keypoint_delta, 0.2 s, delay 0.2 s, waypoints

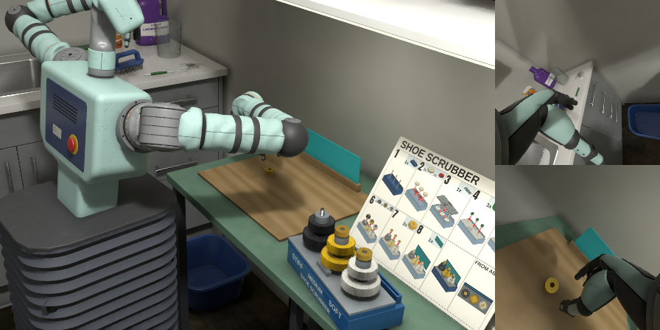R 89 778 1619, -1 100 -1, 85 1 53, 27, tips 12 11 104, 13 67 106, 5 36 62. L -370 520 1932, 0 100 0, -19 0 -98, 81, tips 13 10 103, 18 -89 104, 3 -90 105. Base. Camera 862, 1 45 89, 100 -2 0

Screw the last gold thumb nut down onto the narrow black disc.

R496517518498500500504499506t500500500i500500500m500500500 L501500499499500501499499501 B500500500
